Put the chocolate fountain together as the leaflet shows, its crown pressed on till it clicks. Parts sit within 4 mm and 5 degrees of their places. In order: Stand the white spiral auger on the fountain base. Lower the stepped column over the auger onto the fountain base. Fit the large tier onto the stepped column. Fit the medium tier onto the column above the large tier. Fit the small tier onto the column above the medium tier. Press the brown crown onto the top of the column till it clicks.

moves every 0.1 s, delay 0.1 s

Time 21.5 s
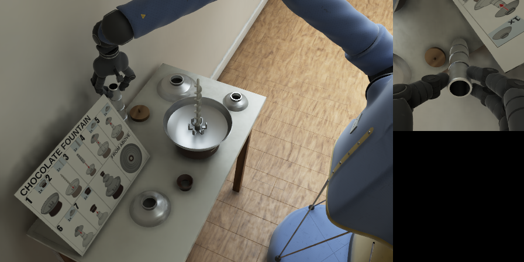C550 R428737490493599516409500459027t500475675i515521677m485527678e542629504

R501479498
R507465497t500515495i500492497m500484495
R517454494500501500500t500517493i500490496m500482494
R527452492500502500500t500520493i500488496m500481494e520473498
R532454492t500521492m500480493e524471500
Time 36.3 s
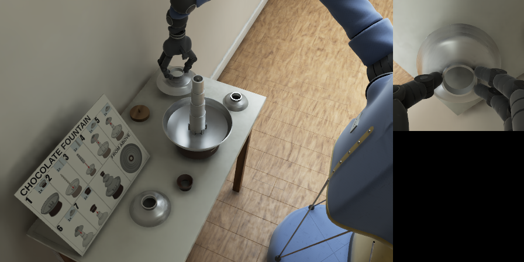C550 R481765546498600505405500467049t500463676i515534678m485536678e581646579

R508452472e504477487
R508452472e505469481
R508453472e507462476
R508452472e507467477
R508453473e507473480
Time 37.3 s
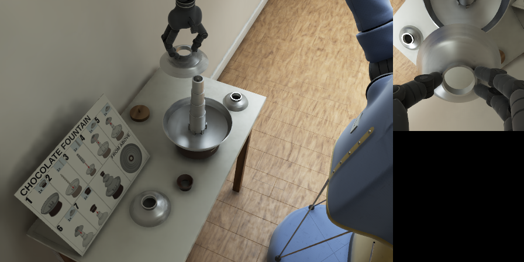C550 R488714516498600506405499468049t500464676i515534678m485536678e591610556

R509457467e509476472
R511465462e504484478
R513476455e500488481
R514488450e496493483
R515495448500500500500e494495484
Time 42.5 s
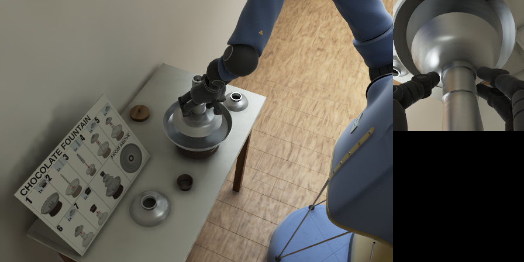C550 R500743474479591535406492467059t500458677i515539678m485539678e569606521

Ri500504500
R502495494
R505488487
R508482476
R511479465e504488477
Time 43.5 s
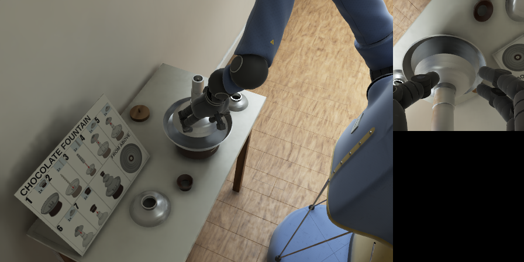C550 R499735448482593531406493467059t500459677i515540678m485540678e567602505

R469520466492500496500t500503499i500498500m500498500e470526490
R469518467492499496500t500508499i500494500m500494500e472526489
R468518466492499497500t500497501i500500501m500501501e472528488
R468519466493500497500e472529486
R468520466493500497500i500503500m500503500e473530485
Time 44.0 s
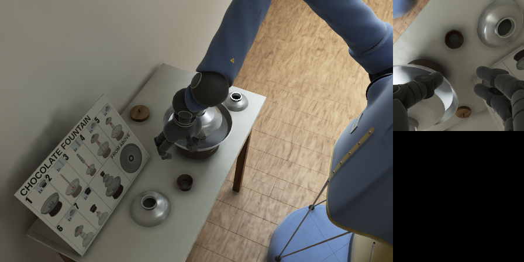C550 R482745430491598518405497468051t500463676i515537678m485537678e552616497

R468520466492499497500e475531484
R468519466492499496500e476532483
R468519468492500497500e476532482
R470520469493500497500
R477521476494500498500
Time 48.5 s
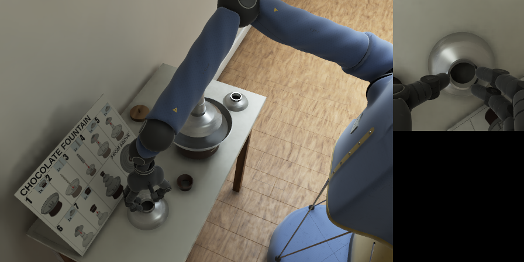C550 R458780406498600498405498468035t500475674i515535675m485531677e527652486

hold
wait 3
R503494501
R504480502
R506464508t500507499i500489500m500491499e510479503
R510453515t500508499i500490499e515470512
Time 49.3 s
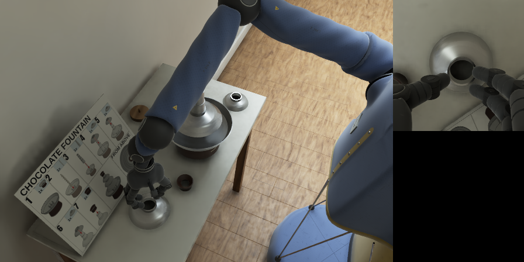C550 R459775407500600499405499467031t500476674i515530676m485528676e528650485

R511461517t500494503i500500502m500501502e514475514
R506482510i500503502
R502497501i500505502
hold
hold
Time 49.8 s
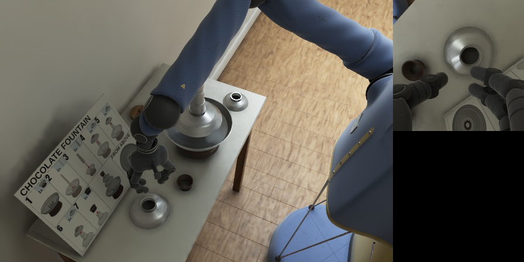C550 R462762412500600500406500467033t500471676i515527678m485527678e534640490

hold
R499504496t500494500i500506500m500506500
R497511492t500489500i500511500m500511500
R496515490
R496514490m500507500
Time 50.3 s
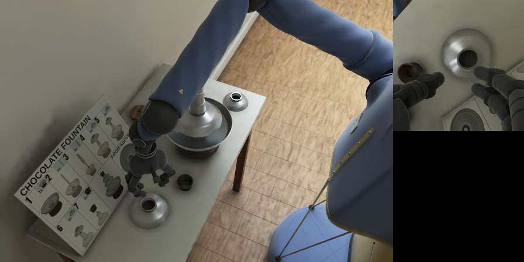C550 R461766410500600500406500467048t500464677i515534678m485534678e533642488

R497513490
R497513490t500499500
R497514491
R497515493e495511492
R499517496
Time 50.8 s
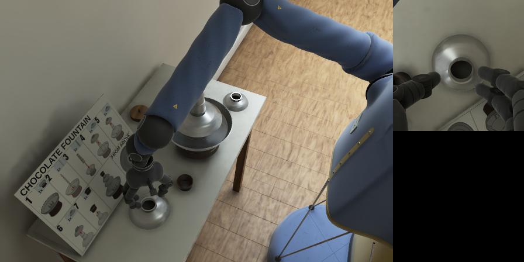C550 R459774405501600500406501467056t500460676i515539678m485539678e529648483

R500517498
R501514500
R501509500
R501504500
hold
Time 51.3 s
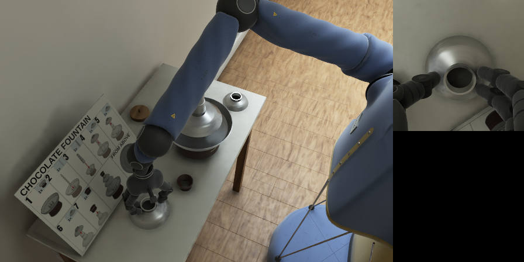C550 R459782405500600500405500467056t500460676i515539678m485539678e527653482

hold
Rt500504500i500496500m500495500
Rt500507500i500494500m500494500
Rt500504499i500497499m500496499
Rt500502500i500498500m500499500
Ri500495500
Rt500499500i500496500
Ri500496500
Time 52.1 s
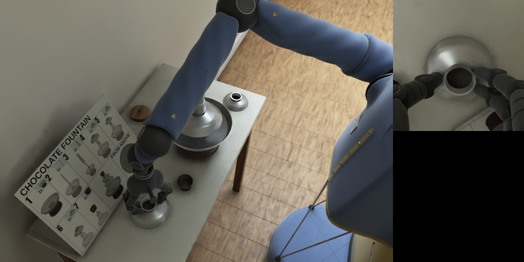C550 R459782405500600500406500467048t500464676i515533678m485535678e527654482

Rt500504499i500499499m500497499
Rt500510498i500494498m500493498
Rt500516496i500490497m500489497
Ri500489498m500489498
Rm500488498
Ri500489498
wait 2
R501486500
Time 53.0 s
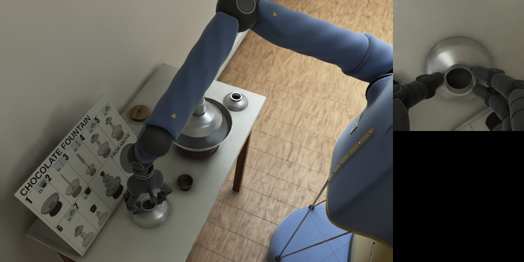C550 R459782405500600500405500467043t500466676i515531677m485533678e527653482

R502472501e507485500
R506460508e511476507
R511455515e514472516
R513453522500501500500e516471523
R515456525e518472525
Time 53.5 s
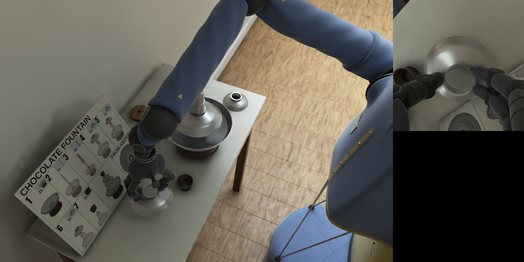C550 R461764409500600500405500467043t500466676i515531678m485533678e532643486

R515456526e519473526
R515456526e520474524
R516455526e522473523
R516456525e523474522
R516456526501500500500e523475521
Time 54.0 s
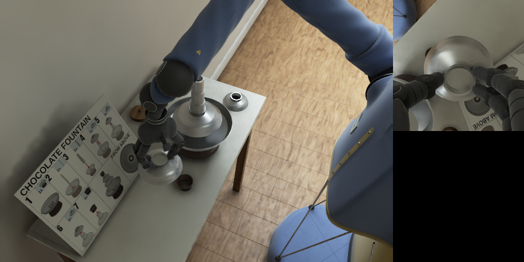C550 R470741424499600499405499468043t500466676i515531678m485533678e544627501

R516456526e524476520
R515456525e525477517
R515456525e526477516
R516456524e527478515
R516456525e528478514
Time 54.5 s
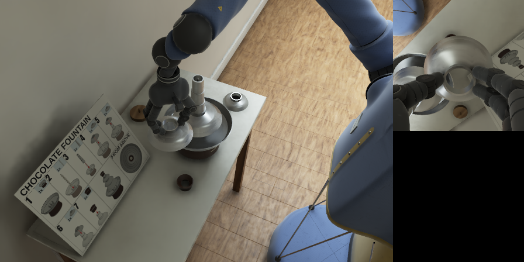C550 R478717438499600500405499468043t500466676i515531678m485533678e558613513

R516457526e533473508
R516458527e539469505
R519466532e537476513
R523476537e532486524
R524486542500501500500e529494532
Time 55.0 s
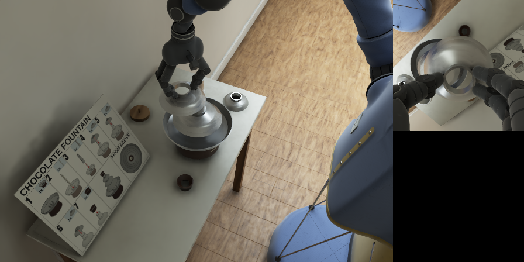C550 R488697455499600500405499468043t500466676i515531678m485533678e578599520

R524495542e527498534
R522504537
R518511528
R510517514
R503518503
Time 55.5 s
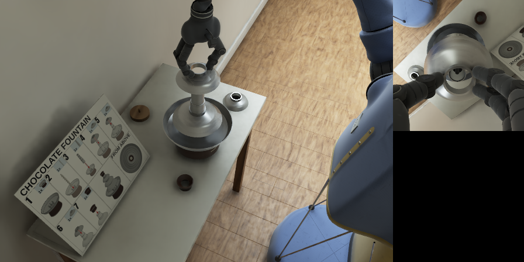C550 R500698474498600499405498469043t500466676i515531678m485533678e592598538

R500511498
hold
hold
hold
hold
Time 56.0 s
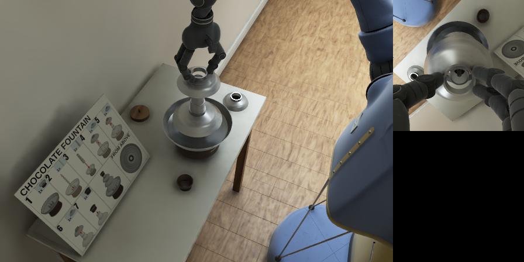C550 R500703475499600500405499468043t500466676i515531678m485533678e591601541

R500499498
hold
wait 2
R500500500
R499503501500500501500e500502502
R499511500e497505505
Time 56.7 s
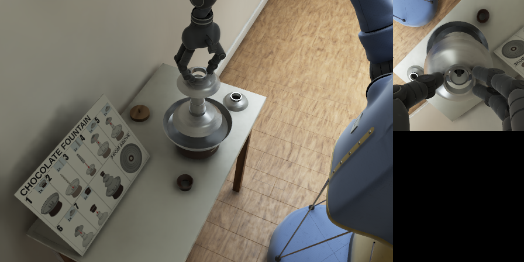C550 R500703475499600500405499468043t500466676i515531678m485533678e590601541

R501519499e491509507
R500525499e488512508
R500525499e489513508
R501520499
R501512498
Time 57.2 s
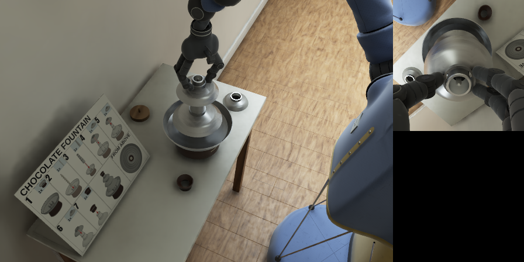C550 R499714475498600500405498469043t500466676i515531678m485533678e587605544

R501509498
R501510499
R501515499
R500519499e491509504
R500519499e491509503
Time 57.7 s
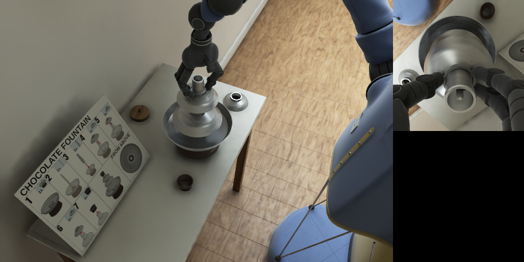C550 R499722475498600500405498469043t500466676i515531678m485533678e583609546

R501515498e492509504
R501511499e494508504
R501508499e496506503
hold
hold
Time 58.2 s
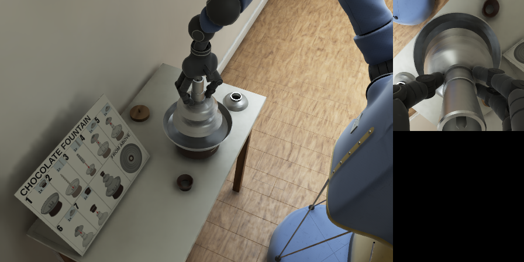C550 R499730475498600500405498469043t500466676i515530678m485533678e580612547

R500499499
hold
Rt500510498i500493499m500491498
Rt500503499i500497499m500497499
Rt500499500i500501500m500501500
Rt500498500i500502500m500502500
Rt500497500i500503500m500503500
Rt500496500i500504500m500504500
Rt500494500i500507500m500505500
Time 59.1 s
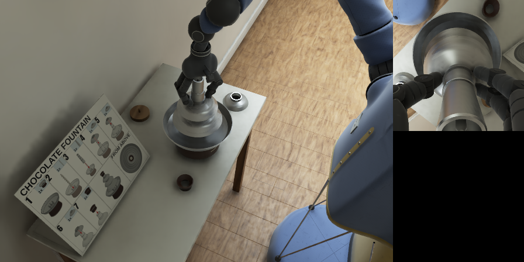C550 R499731475498600500405498468049t500463676i515533678m485536678e580612547

Rt500496500
hold
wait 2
R501498499
hold
hold
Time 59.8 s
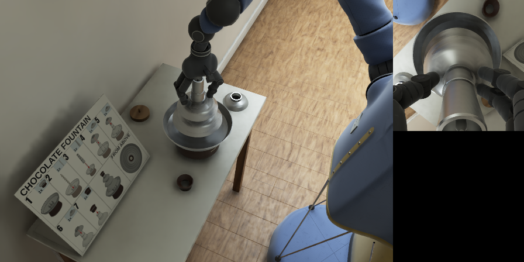C550 R499730475498600500405498468058t500459676i515539678m485540678e580612547

hold
R501485498
R501470498
R501457498e515482492
R501450498t500503501i500497500m500496500e518478488
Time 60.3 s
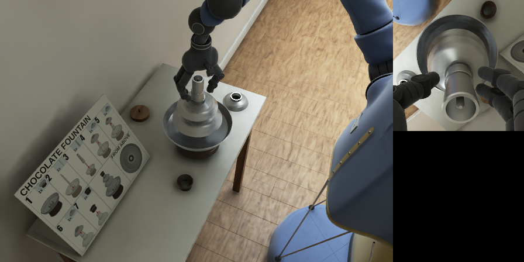C550 R499722475498600500405498469058t500459676i515539678m485540678e583610547

R502446499t500502500i500498500m500498500e520478487
R505450503t500507499i500495499m500494499e521481490
R516471518t500502500i500499500m500499500e525490507
R527492534500500499500t500507499i500495499m500495499e529500526
R532508541t500499501i500500501m500500501e528507535
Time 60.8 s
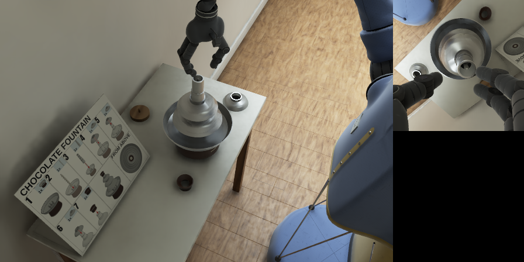C550 R504700480498600500405498468050t500463676i515536677m485536678e596599543

R530516539e525511535
R527526533501499499500e518515533
R523535527m500501500e511519531
R521540525e507522531
R520542525e507524530
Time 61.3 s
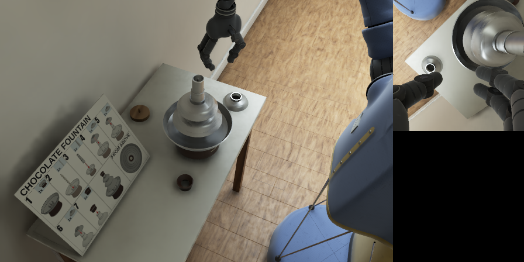C550 R519714500498600500405499467051t500463677i515536678m485536678e609606562

R520541524500500499500e507524529
R521541524e508524528
R521542524e508525528
R520541524e508526527
R520541525e509527526
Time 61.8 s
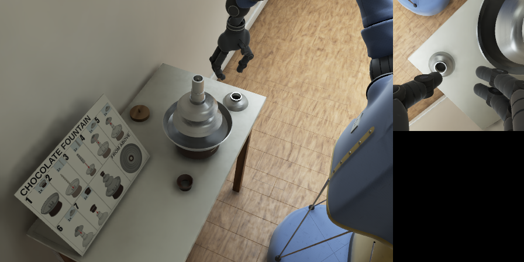C550 R530738514500600500405499468051t500463677i515536678m485536678e613619578

R520542524e509531527
R519541523e506543532
R518539521e505544530
R512533514e501530518
R506526505501500499500
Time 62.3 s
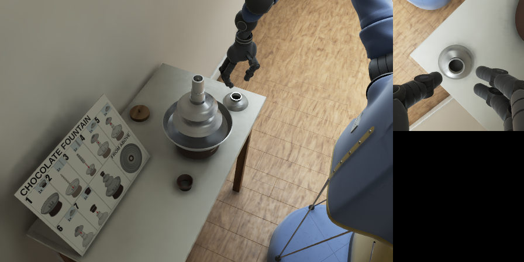C550 R540761527500600500405500468051t500463677i515536678m485536678e618637593

R502513500
R501503499500500500500
hold
hold
R499508500
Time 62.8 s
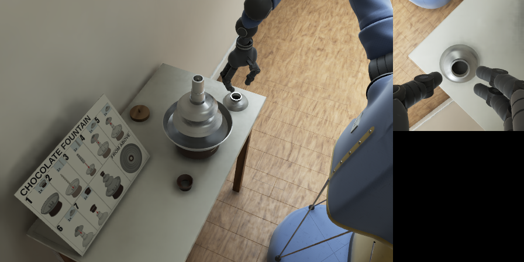C550 R541766527500600500405500468051t500463677i515536678m485536678e617642595

R498518500
R499525500
R499526501501500501500e490530511
R500523500e493530512
R501518500e495519507
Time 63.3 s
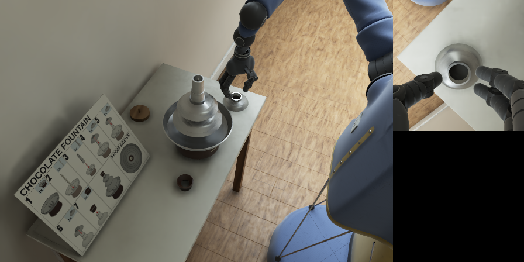C550 R541778528500600500405500468051t500463677i515536678m485536678e612649598

R501512498
R501508498
R501504499
hold
R500499499
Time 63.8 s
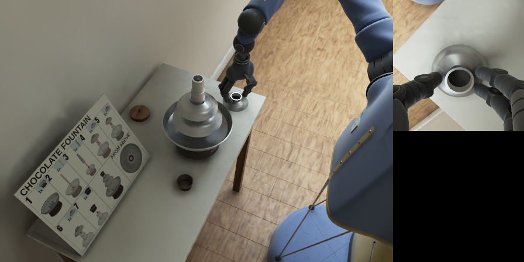C550 R541784528500600500405500468051t500463677i515536678m485536678e610655599

Rt500504500i500495500m500495500
Rt500507500i500493500m500493500
Rt500504499i500496499m500496499
Rt500509497i500493498m500493498
Rt500514496i500490497m500490497
Rt500514496i500490497m500490497
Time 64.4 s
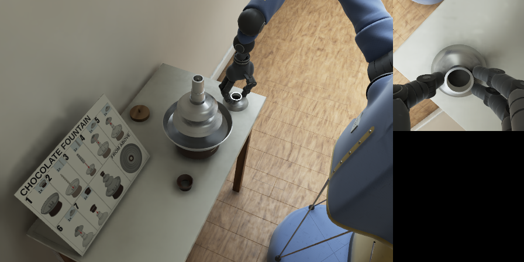C550 R541784528500600500405500468041t500468676i515531678m485531678e610655599

Rt500513497i500491498m500489498
Ri500491498
Rt500513496
hold
hold
R500487499
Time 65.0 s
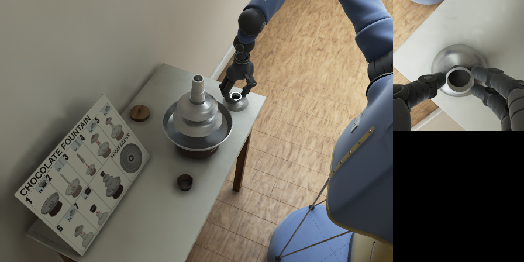C550 R541784528499600500405500468037t500470676i515529677m485530678e610655599

R499473498
R496461492e507480493
R492455486e502474488
R487451481e497472485
R485454479e494474483
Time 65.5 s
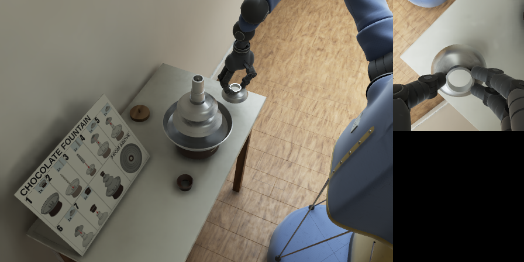C550 R538766524499600500405499468037t500470676i515529677m485530678e612646596

R484454478e493475482
R485454478e494476482
R485454478e494475481
R485454478e495476481
R485454478e499468475
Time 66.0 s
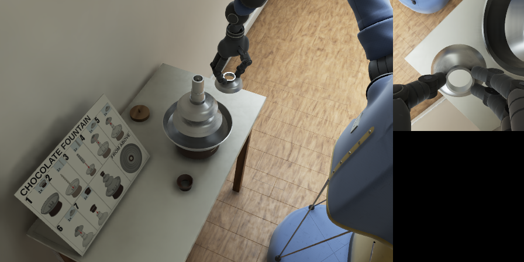C550 R529741513500600500405500468037t500470676i515529677m485530678e608631585

R485454478500500501500e503462469
R485454478e502468472
R485454478e498475475
R485455479e496479476
R484456478e500472469
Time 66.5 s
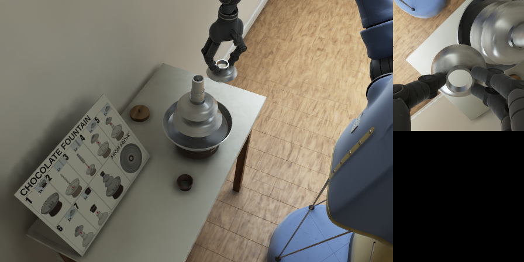C550 R520717502499600500405499468037t500470676i515529677m485530678e608613569

R482457475t500512497m500488497e501467461
R480461470e494473461
R475473465e482485465
R471485462500500501500e473493468
R472497463e471499472
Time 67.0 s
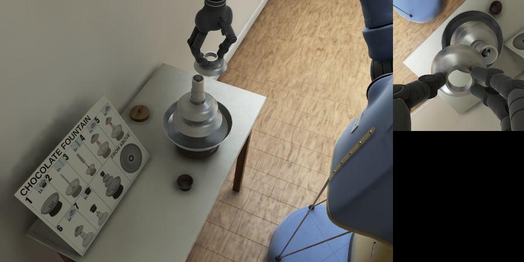C550 R508698487499600500405499468037t500470676i515529677m485530678e603599549

R476504466e472502478
R487512478
R496516492
R501511499
R501503500
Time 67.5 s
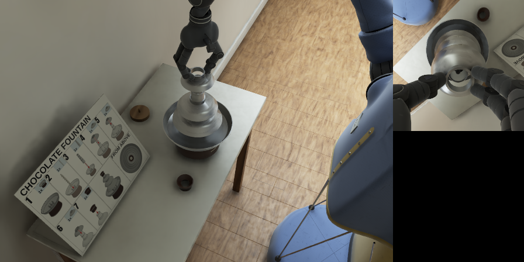C550 R499703476499600500405499468037t500470676i515529677m485530678e591600540

hold
hold
R502501497500500502500
R503504497
R503507498
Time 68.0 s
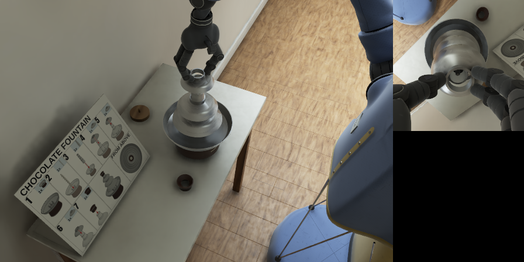C550 R499704475497600500405497468037t500470676i515529677m485530678e591601541

R501509499500500501500
R501515499e494507504
R501520498e492508504
R500520498
R500517499
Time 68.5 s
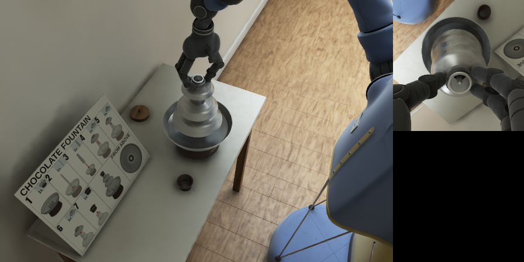C550 R499713475496600500405496468037t500470676i515529677m485530678e589604543

R501513499
R502509499
R501504498
hold
hold
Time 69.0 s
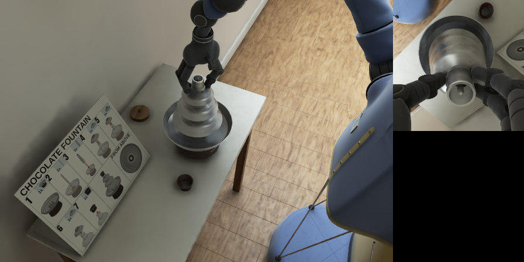C550 R499718475496600500405496468037t500470676i515529677m485530678e586607546

hold
R500499499501500500500t500506498i500496499m500494498
Rt500499500i500499500m500499500
Rt500498500i500502500m500502500
Rt500498500i500503500m500503500
Rt500497500i500504500m500504500
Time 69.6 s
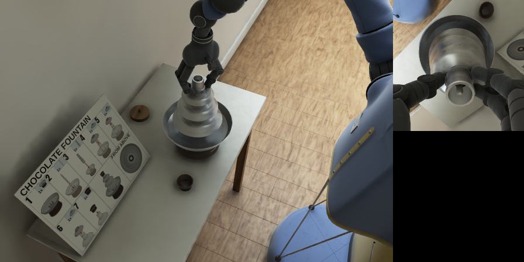C550 R499718475496600501405497468041t500467676i515530677m485532678e585607545

Rt500495500i500506500m500505500
Rt500495500
Rm500503500
Ri500502501
Rm500501500
R501498499
hold
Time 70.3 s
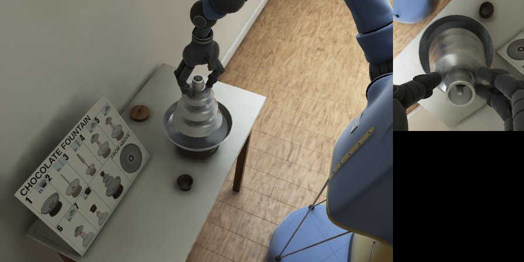C550 R499718475496600501405497468053t500462676i515537678m485537678e585607545

hold
hold
R501485498
R501471497t500495501i500505500m500505500e511489495
R501459493499500500500t500493501i500507500m500507500e514484489
R499456487i500506500m500506500e511483483
